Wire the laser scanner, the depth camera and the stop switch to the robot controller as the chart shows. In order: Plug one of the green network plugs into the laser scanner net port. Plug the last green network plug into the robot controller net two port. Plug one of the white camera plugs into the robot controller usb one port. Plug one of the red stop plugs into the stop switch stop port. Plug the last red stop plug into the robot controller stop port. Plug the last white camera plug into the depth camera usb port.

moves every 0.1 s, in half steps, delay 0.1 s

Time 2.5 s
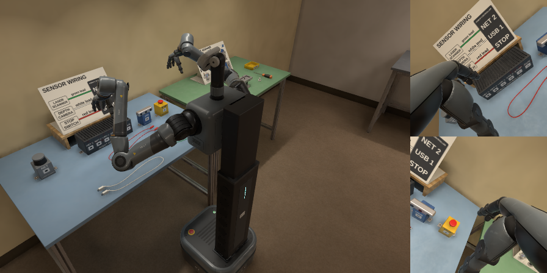C537 R452668662500600500429500571096t517487622i529606624m506607625r482607621e538679653 L372680553500600501571500430096t517513622i529394623m506393625r482393621e406703484

hold
B499500503
B497500512
B494500525
R500498496 L500500496 B491500539
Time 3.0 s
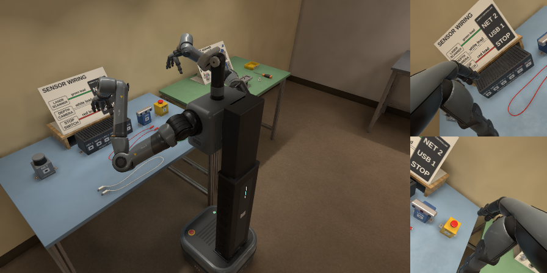C537 R450668661500600500428500569096t517487622i529606624m506607625r482607621e538679653 L372680550500600500572500431096t517513622i529394623m506393625r482393621e407703482

B489499549
R498498495 L501500493 B487499559
L500498496 B484499566
R499498498 L501498497 B483499571
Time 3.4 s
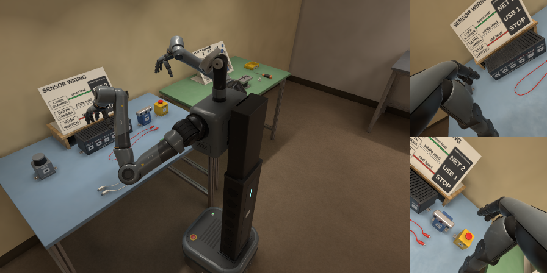C537 R434668644500600500418500557096t517487622i529606624m506607625r482607621e523679651 L374680523500600500582500443096t517513622i529394623m506393625r482393621e418703464

B482499575
B481499578
B481499578
R502500499 L502500499 B482499577
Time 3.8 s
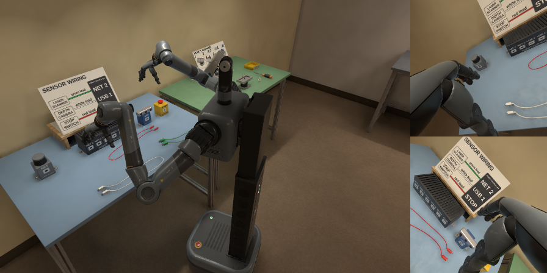C537 R416668617500600500407500537096t517487622i529606624m506607625r482607621e502679643 L385680485500600500593500463096t517513622i529394623m506393625r482393621e440703438

B483499573
B484499566
B486499558
B488499549
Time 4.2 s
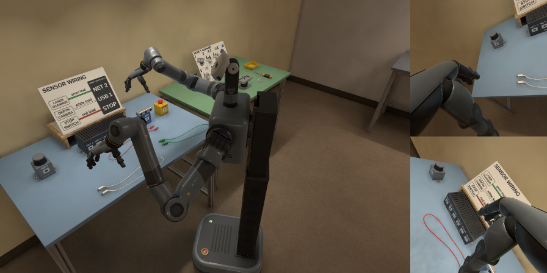C537 R405668588500600500401500517096t517487622i529606624m506607625r482607621e483679632 L403680452500600501599500483096t517513622i529394623m506393625r482393621e468704417

R500502504 L498500505 B491499539
B494499527
R498500505 B496499515
R499500507 L495500504
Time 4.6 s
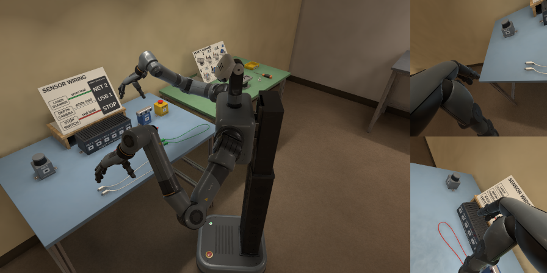C537 R402668573500600500400500506096t517487622i529606624m506607625r482607621e473679624 L414680438500600501600501494096t517513622i529394623m506393625r482393621e485704409

hold
hold
hold
R501500497 L502500499
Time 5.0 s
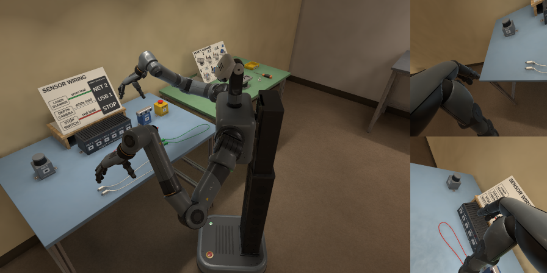C537 R402668573500600500400500506096t517487622i529606624m506607625r482607621e473679623 L414680438500600500600500494096t517513622i529394623m506393625r482393621e486703409

hold
hold
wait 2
Rr500499500
Rr502482501
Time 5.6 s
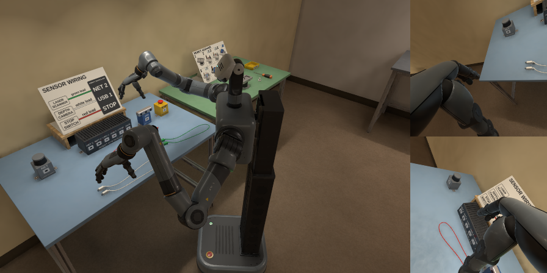C537 R402668573500600500400500506096t517487622i529606624m506607625r482607621e473679623 L414680438500600500600500494096t517513622i529394623m506393625r482393621e486703409

Rr504452490
Rr505438462
Rr503457451
Rr501483463
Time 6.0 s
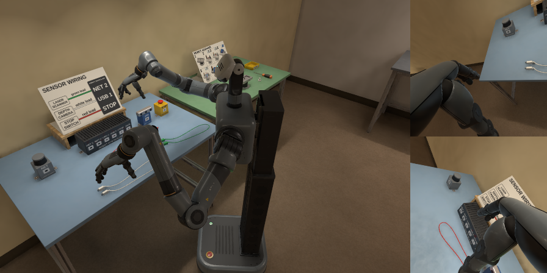C537 R402668573500600500400500506096t517487622i529606624m506607625r486557609e473679623 L414680438500600500600500494096t517513622i529394623m506393625r482393621e486703409

Rr500498481
Rr500500492
Rt500502501i500498501m500498500r500500495
R509504505499506503500t500507502i499493501m500492500
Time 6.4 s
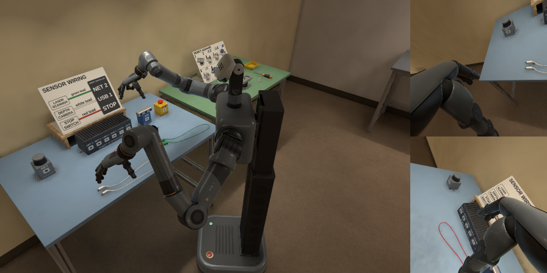C537 R402668573500600500400500506096t517487622i529606624m506607625r487540569e473679623 L414680438500600500600500494096t517513622i529394623m506393625r482393621e486703409

R518510510501512506500t500511502i499489501m500488500e520496519
R531524515502520508500t500511501i499488500m500488500e543488542
R542538520501528511500t500512500i499489500m500488500e563482555
R548552524500532513500t500510500i499488500m500488500e574480556
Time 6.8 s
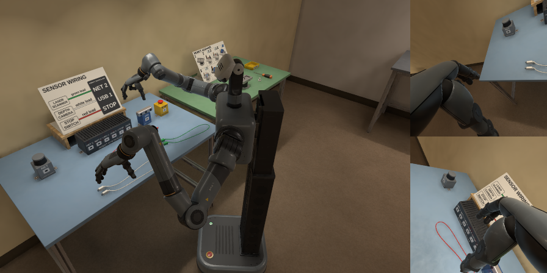C537 R406671575496600501401496515081t517498624i528594625m506595625r487540567e478678628 L414680438500600500600500494096t517513622i529394623m506393625r482393621e486703409

R550562523500530513500t500510500i499488500m500488500e571488545
R550570523501530511500t500511500i499489500m500488500e564504534
R548574522501530511500t500510500i499488500m500488500
R539566517501524511500t500509500i499489500m500488500e539548509
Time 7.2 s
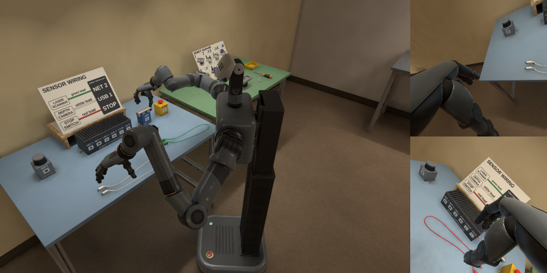C537 R416684580487599503408486537053t517510624i527579625m506580625r487540567e493677638 L414680438500600500600500494096t517513622i529394623m506393625r482393621e486703409

R530556513502520508500t500509500i499495500m500495500e509626472
R527552512501518506500t500506500m500498500e499682430
R529562515501520506500t500509498i499493499m500494498r500500499e521688407
R537576518502524508500t500501500i500498500m500497500r500500501e554658407
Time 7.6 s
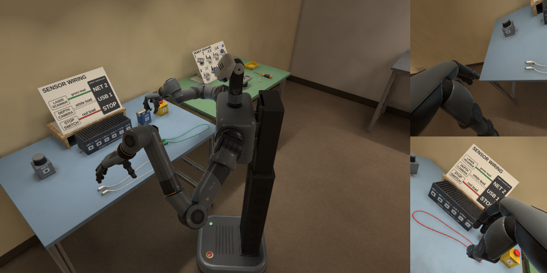C537 R423696583480598506417480551033t517521624i526570625m506571625r487540567e498700633 L414680438500600500600500494096t517513622i529394623m506393625r482393621e486703409

R541586518502526510500t500505499i500497499m500498499r500500501e580606435
R539592517502526510500t501517496i499493498m500493498r500500498e592572456
R533592515502524508500t500501500i500501500m500501500r500500499e597558453
R530594513501520506500e602554440
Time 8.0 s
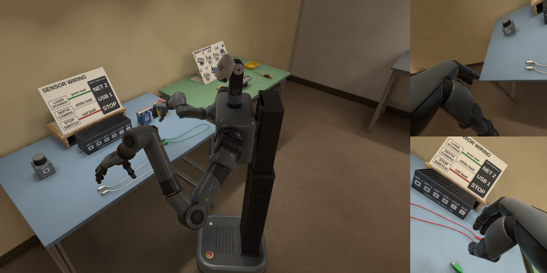C537 R431714588474596510429474566019t517530622i525565624m506566623r487540567e514725619 L414680438500600500600500494096t517513622i529394623m506393625r482393621e486703409

R527596510502518505500r500500501e603544437
R524594509503518507500m500502501e589520459
R519596509502516508500e573502482
R515596509501514506500e556496492
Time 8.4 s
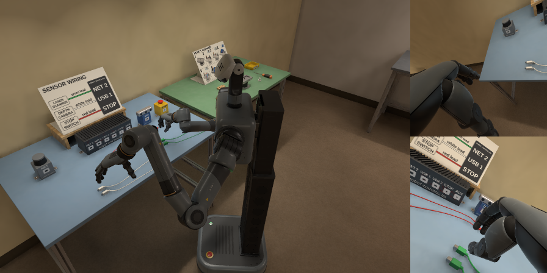C537 R437734590471595515441470575025t517526623i525568624m506568624r487540566e535734607 L414680438500600500600500494096t517513622i529394623m506393625r482393621e486703409

R511586506500512504500e539496493
R508564503499508503500
R505538502
R502516499
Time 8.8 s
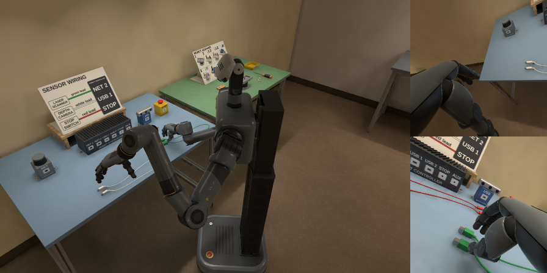C537 R439752592469593518449468579026t517526623i525568624m506568625r487540566e544733606 L414680438500600500600500494096t517513622i529394623m506393625r482393621e486703409

hold
hold
R499502503
R494516507500502500500
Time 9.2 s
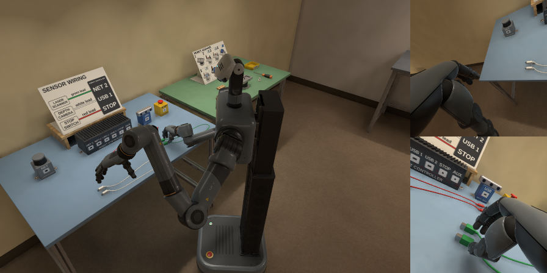C537 R439754592469593518449468580026t517526623i525568624m506568625r487540566e545733606 L414680438500600500600500494096t517513622i529394623m506393625r482393621e486703409

R489530509
R490532507
R497524503
hold
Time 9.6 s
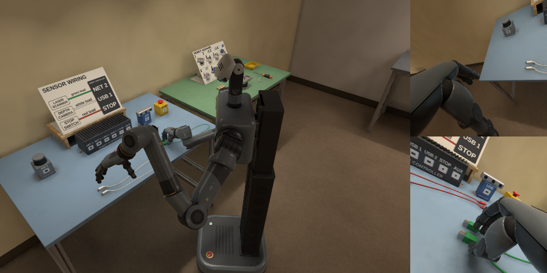C537 R438759593469593518449468580026t517526623i525568624m506568625r487540566e545733605 L414680438500600500600500494096t517513622i529394623m506393625r482393621e486703409

R503506501
Rt499501501i500498500m500497500
Rt499503501i500496500m500495500
R499506503m500495500
